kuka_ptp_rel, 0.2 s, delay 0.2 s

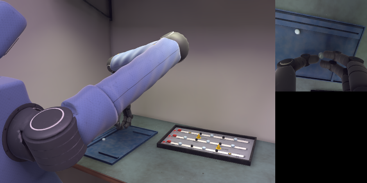R joints 111 17 -113 93 -72 18 166, 804 -9 55, 1 -1 -100, 100 -2 1, 6, tips 0 -17 158, 15 15 160, -15 7 160. Torso joints 540. Base. Camera -410 -719 635, 86 44 -26, 44 -90 -3

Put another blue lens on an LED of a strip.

PTP_REL {A1 0.82, A2 3.90, A3 -1.32, A4 1.46, A5 -0.10, A6 -0.15, A7 -3.92}
GRIP(2.8)
SET_base({forward 0.0, left 0.0, turn_left 0.06})
